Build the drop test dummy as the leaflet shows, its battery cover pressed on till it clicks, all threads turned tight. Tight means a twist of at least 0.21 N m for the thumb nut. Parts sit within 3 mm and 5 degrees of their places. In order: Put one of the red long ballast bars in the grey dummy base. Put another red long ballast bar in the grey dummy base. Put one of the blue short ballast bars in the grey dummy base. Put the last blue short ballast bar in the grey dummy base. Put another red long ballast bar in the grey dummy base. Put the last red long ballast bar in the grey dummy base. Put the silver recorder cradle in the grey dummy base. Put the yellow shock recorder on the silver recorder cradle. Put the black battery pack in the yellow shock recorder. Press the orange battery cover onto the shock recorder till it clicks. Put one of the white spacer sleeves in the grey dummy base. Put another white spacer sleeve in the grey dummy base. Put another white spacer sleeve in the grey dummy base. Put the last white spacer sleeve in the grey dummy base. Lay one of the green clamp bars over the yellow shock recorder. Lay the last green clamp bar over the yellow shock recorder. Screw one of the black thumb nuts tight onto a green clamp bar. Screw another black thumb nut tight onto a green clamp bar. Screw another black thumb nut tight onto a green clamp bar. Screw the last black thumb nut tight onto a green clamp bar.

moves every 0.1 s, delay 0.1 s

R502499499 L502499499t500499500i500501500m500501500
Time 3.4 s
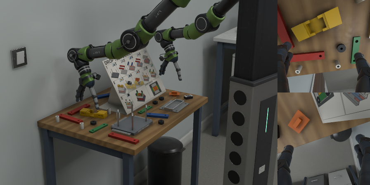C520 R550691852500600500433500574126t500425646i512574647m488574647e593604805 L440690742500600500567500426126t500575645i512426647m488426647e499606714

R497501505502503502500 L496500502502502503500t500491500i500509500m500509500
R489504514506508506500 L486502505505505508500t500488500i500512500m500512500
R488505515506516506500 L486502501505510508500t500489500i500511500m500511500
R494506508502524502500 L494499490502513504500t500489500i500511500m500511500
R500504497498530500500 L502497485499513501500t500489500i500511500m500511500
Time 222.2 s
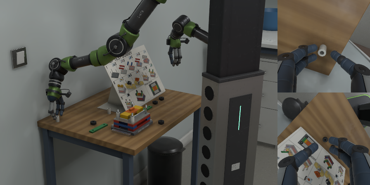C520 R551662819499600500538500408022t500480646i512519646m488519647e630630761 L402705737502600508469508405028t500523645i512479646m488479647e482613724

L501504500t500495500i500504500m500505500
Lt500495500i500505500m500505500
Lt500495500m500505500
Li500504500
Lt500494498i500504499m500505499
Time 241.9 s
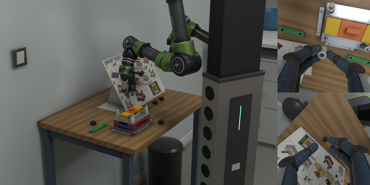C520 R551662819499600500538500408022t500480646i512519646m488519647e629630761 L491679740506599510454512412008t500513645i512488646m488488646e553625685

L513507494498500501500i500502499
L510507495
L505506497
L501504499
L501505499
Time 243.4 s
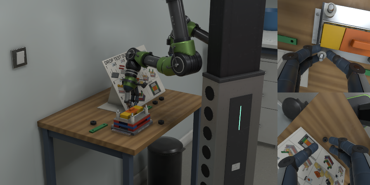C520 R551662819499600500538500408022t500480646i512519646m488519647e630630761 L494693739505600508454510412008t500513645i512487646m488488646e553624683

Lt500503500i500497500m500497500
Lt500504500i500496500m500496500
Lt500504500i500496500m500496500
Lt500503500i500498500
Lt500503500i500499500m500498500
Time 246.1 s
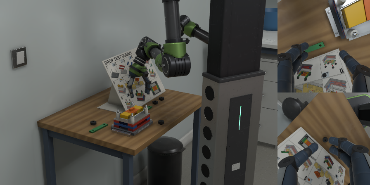C520 R551662819499600500538500408022t500480646i512519646m488519647e629630761 L504682756508600504412509453084t500551651i512451652m488451652e542625680

hold
Li500494498
Lm500499499
L501501501500504500500t500492500i500508500m500508500
L503503504500510501500t500488500i500512500m500512500
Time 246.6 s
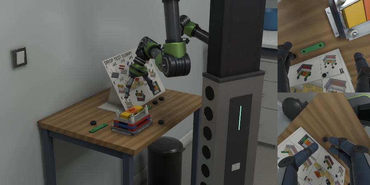C520 R551662819499600500538500408022t500480646i512519646m488519647e629630761 L504682756508600504412509453126t500575646i512427647m488427647e542625680

L505507509501517502500t500489499i500511499m500511499
L508511513501524503500t500490499i500510499m500510499
L509514517501528503500t500489500i500511500m500510500
L510516520501531503500t500488500i500512500m500512500
L511517521501532503500t500488500i500512500m500512500
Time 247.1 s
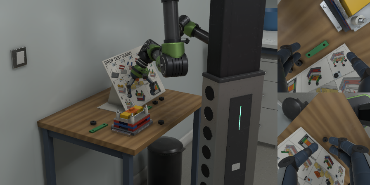C520 R551662819499600500538500408022t500480646i512519646m488519647e629630761 L506686761506600502402507481094t500556646i512446647m488445647e540625679

L512518522502532503500t500488497i500512496m500511498
L512518522501532503500t500488491i500512490m500512491
L512519523501532503500t500487486i500513485m500512487
L512518522501532503500t500488487i500511488m500512487
L512517521501532502500t500489492i500510493m500510492
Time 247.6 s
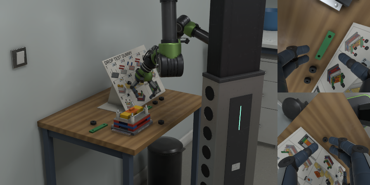C520 R551662819499600500538500408022t500480646i512519646m488519647e629630761 L510694771503600501404503527054t500536635i512467635m488465637e536626680

L510515518500529502500t500499500i500500499m500500499
L508511514500524502500t500490495i500507497m500507496
L505507509500516501500t500496498i500503499m500504498
L503503504500509501500t500488494i500509497m500510496
Lt500499500i500501500m500501500
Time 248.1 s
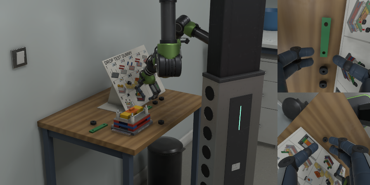C520 R551662819499600500538500408022t500480646i512519646m488519647e629630761 L514699777500600499419500559034t500525628i512475630m488474630e534626683

L501500499501501500500t500502502i500499501m500500501
hold
Lm500499501
L500500499
L501507500
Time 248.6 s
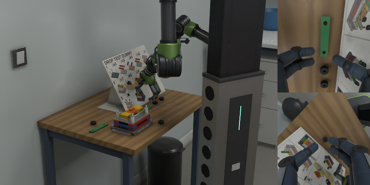C520 R551662819499600500538500408022t500480646i512519646m488519647e629630761 L514700777500600500420500560033t500526630i512475630m488475630e534626682

L501514500
L502520500
L501522500
L501522500
L501521500
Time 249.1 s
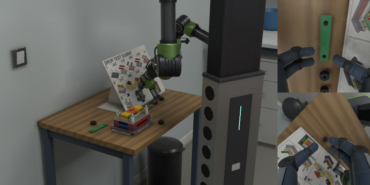C520 R551662819499600500538500408022t500480646i512519646m488519647e630630761 L514706778500600500420500560034t500526630i512475630m488475631e534627684

L501518500
L501514499
L501508499
hold
hold
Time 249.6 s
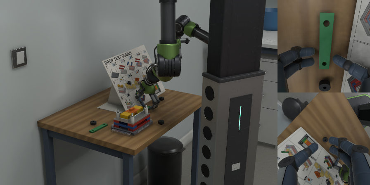C520 R551662819499600500538500408022t500480646i512519646m488519647e629630761 L514713778500600500420500560034t500526630i512475630m488475631e534627686

Lt500496500i500504500m500504500
Lt500495500i500505500m500505500
Lt500495500m500505500
Lt500495500i500505500m500505500
Lt500495500i500505500m500505500
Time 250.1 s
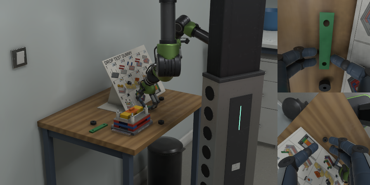C520 R551662819499600500538500408022t500480646i512519646m488519647e629630761 L514713778500600500420500560024t500521630i512479630m488480631e534627686

L500500499t500495500i500505500m500505500
Lt500495500i500505500m500505500
Lt500497500i500505500m500505500
Lt500499500i500501500m500501500
Lt500495497i500504498m500504498
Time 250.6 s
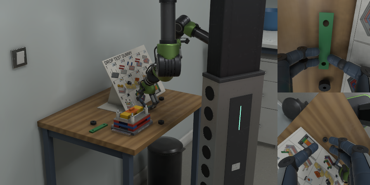C520 R551662819499600500538500408022t500480646i512519646m488519647e629630761 L514713778500600500420500560013t500515630i512485631m488486631e534627686

Lt500489493i500508495m500508495
Lt500486490i500511493m500511493
hold
Lt500486491i500512494m500512494
Lm500513493
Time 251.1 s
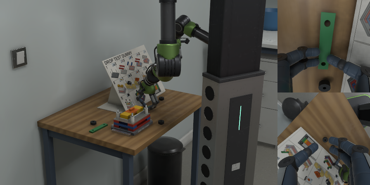C520 R551662819499600500538500408022t500480646i512519646m488519647e630630761 L514713778500600500420500560012t500514629i512485631m488485631e534627686

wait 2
L501490498500499500500
L502479496500496500500
L505468489500486500500
L507461481500475500500
L507455477501467500500
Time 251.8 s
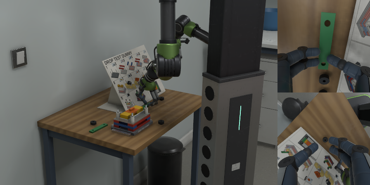C520 R551662819499600499538500408022t500480646i512519646m488519647e629630761 L515706776500600500415500553012t500514629i512485631m488485631e534627684

L504450475501463499500
L497448475500462499500
L490449472500462499500
L479457465499462500500
L472467458499462500500
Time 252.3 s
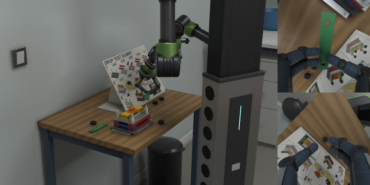C520 R551662819499600500538500408022t500480646i512519646m488519647e629630761 L514686766501600502400501504012t500514629i512485631m488485631e533625678

L474478458499462500500
L481487465499462500500
L486495476499462500500
L487502486499462500500
L483508491500462500500
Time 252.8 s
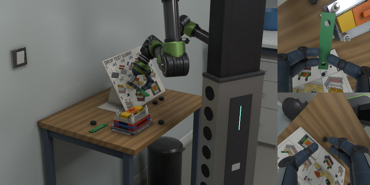C520 R551661819499600500538500408022t500480646i512519646m488519647e629630761 L505679751500600502412501452012t500514629i512485631m488485631e540623674

L480513491500463501500
L481514489500468501500
L485512488499475500500
L492507491499485500500
hold
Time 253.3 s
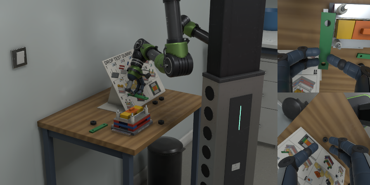C520 R551662819499600500538500408022t500480646i512519646m488519647e630630761 L497684748499600502443501418012t500514629i512485631m488485631e544625682

hold
hold
hold
L503501488
L505503478
L506504471
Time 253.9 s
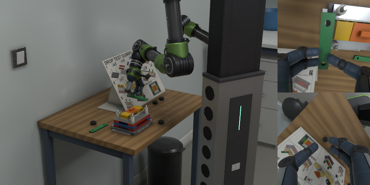C520 R551662819499600499538500408022t500480646i512519646m488519647e630630761 L497684746499600501446501416012t500514629i512485631m488485631e545626683

R501499499 L506504473500501500500
L504504481
L502505490
L501505497
L501505499
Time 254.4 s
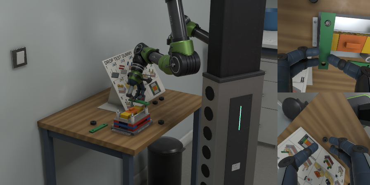C520 R551661819499600500538500408022t500480646i512519646m488519647e629630761 L499687737499600501446501416012t500514629i512485631m488485631e550622676

L501505500
L501505499
L501507499
L501509499
L501509500
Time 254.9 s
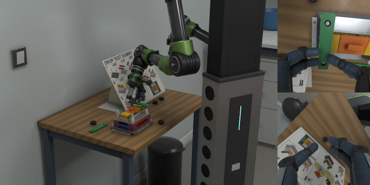C520 R551661819499600500538500408022t500480646i512519646m488519647e629630761 L499689737499600501446500416012t500514629i512485631m488485631e550622676

L500508500t500490494i500509495m500510495
L500504500t500496498i500503498m500504498
Lt500501500i500499500m500499500
L501499499t500502500i500498500m500498500
Lt500504500i500496500m500496500
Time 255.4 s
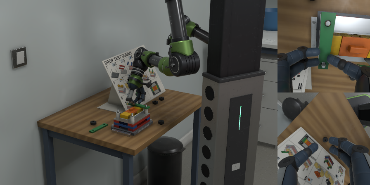C520 R551662819499600500538500408022t500480646i512519646m488519647e629630761 L499692737499600501446500416013t500515629i512485631m488485631e550623676

Lt500505500i500495500m500495500
Lt500507501i500493500m500493500
Lt500506501i500495500
hold
L501498500
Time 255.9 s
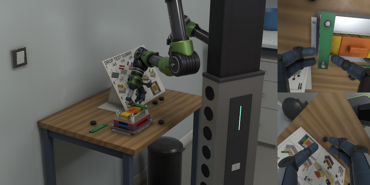C520 R551662819499600500538500408022t500480646i512519646m488519647e629630761 L499691737499600501446501416028t500523629i512477631m488478631e550623676

L501490500
L499481500501498501500
L493476501503489502500
L486477503507479504500t500503500i500498500m500498500
L478481508511471506500
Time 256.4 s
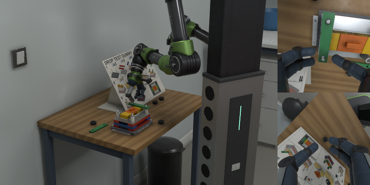C520 R551661819499600500538500408022t500480646i512519646m488519647e629630761 L497686737498600503451502413030t500524630i512477631m488477631e550622676

L472484513514469507500t500502500
L467487515516468508500
L467490515516468507500
L468494513516467506500
L469496511515467505500
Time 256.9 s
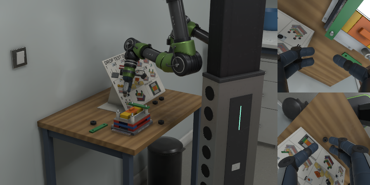C520 R551662819499600500538500408022t500480646i512519646m488519647e629630761 L485680743483597519492518402034t500526630i512475631m488475631e553624684

L470499509514466503500
L471501507514466502500
L472503505514466501500
L473504503513466500500
L473506501512466498500
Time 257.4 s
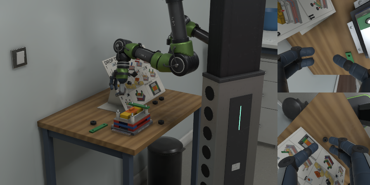C520 R551662819499600500538500408022t500480646i512519646m488519647e629630761 L472680747468591527537538415035t500526630i512475631m488475631e551627692

L473507499511465497500
L473509496511465496500
L473510493510465495500
L472510491509465494500
L471511488508465493500
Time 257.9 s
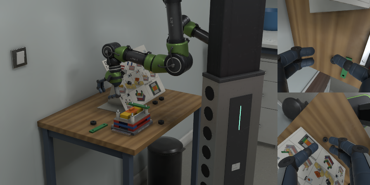C520 R551662819499600500538500408022t500480646i512519646m488519647e629630761 L460684746460589522574546451035t500526630i512475631m488475631e546628700

L470512486508465492500
L470512483507465491500
L471512481507465491500
L473511480506466490500
L477511479506466489500
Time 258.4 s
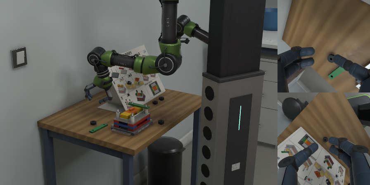C520 R551662819499600500538500408022t500480646i512519646m488519647e629630761 L448689740462592512592538499035t500526630i512475631m488475631e536630707

L482510479505466488500
L489508479505466487500
L495507480505466487500
L503505481504467486500
L510504482504467485500
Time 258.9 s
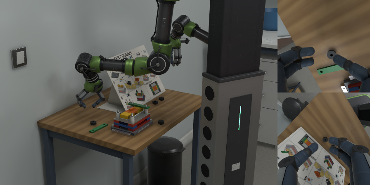C520 R551662819499600500538500408022t500480646i512519646m488519647e630630761 L442693731476597503586520546035t500526630i512475631m488475631e526630709

L518503483503467484500
L523502484502467484500
L522502487502467487500
L517503489501466491500
L511504491501464495500
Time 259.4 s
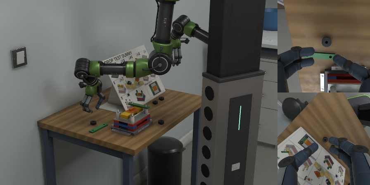C520 R551662819499600500538500408022t500480646i512519646m488519647e630630761 L449695725496600500558502582035t500526630i512475631m488475631e526630708

L507504492501463498500
L506504494501463499500
L505503494500463500500
L506503494500464500500
L506503493500464501500
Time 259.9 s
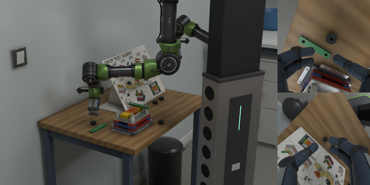C520 R551662819499600500538500408022t500480646i512519646m488519647e629630761 L452697722500600500508500600035t500526630i512475631m488475631e535630708

L506503492500464501500
L506503492500463501500
L506503492500463500500
L505502492500463500500
L505502491500463501500
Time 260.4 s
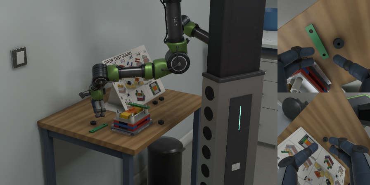C520 R551662819499600500538500408022t500480646i512519646m488519647e629630761 L454699719500600500457500590035t500526630i512475631m488475631e546629709

L504502491500465501500
L504502492500470501500
L502501494500476501500
L502500496500485500500
hold
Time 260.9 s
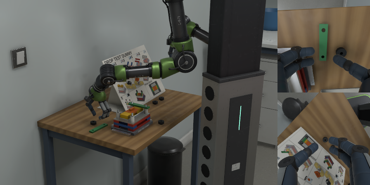C520 R551662819499600500538500408022t500480646i512519646m488519647e629630761 L455699716500600500422499563035t500526630i512475631m488475631e553627709

hold
L501500499
hold
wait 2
L501507499
L501515499
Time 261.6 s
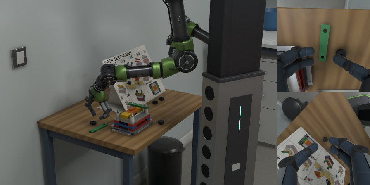C520 R551662819499600500538500408022t500480646i512519646m488519647e629630761 L455700716500600500420500560035t500526630i512475631m488475631e554627709

L501521498
L501523499
L501522499
L501521499
L501518499
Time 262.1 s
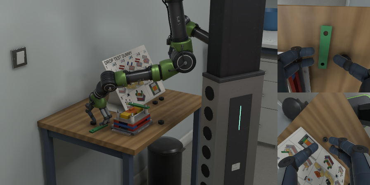C520 R551662819499600500538500408022t500480646i512519646m488519647e629630761 L455708715500600500420500560035t500526630i512475631m488475631e552628709

L501514499
L501508500
hold
hold
Lt500496500i500505500m500505500
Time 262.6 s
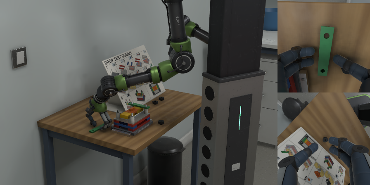C520 R551662819499600500538500408022t500480646i512519646m488519647e629630761 L455713715500600500420500560035t500526630i512475631m488475631e551628709

Lt500495500
Lt500495500i500505500m500506500
Lt500495500i500505500m500506500
Lt500495500i500505500m500506500
Lt500495500i500505500m500506500
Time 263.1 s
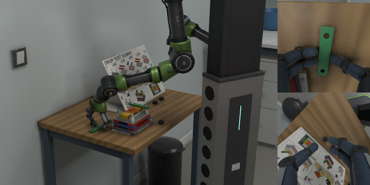C520 R551662819499600500538500408022t500480646i512519646m488519647e629630761 L455713715500600500420500560021t500520630i512481631m488482631e551628709

Lt500495500i500505500m500506500
Lt500495500i500505500m500506500
L501500499t500501500i500505500m500501499
Lt500498498i500502498m500503497
Lt500492494i500506495m500507495
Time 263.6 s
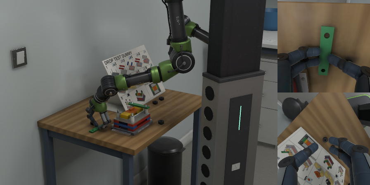C520 R551661819499600500538500408022t500480646i512519646m488519647e629630761 L455713715500600500420499560012t500516630i512487632m488487632e551628709

Lt500486491i500509494m500511494
Lt500485491i500511494m500512494
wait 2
L500490499
L500479501500503500500
L496465508500512500500
